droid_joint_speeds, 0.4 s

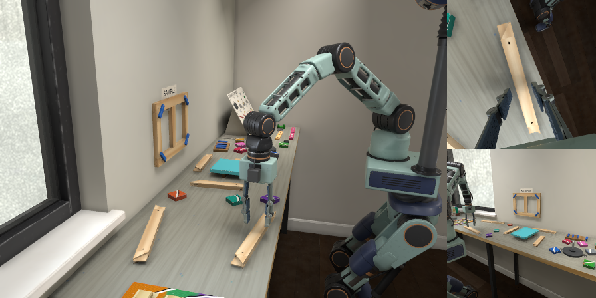R joints -46 50 12 75 -10 57 -29, 390 479 866, -2 0 -100, -100 3 1, 51. Torso joints 333. Base. Camera 136 1429 1362, 34 -90 -28, -93 -36 1

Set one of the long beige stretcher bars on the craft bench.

[-0.01, 0.03, 0.00, -0.01, 0.00, -0.01, 0.00, 0.63, 0.000, 0.000, 0.000, 0.000]
